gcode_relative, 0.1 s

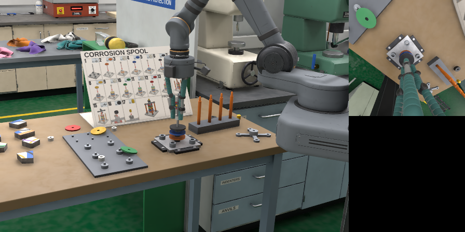R 519 -65 907, -2 1 -100, 80 -60 -2, 18. Camera -2 1298 1401, 34 -88 -32, -93 -37 3

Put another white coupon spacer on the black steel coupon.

G91 G1 X0.0 Y-0.1 Z-7.0 A0.0 B0.0 C0.0 S10.4
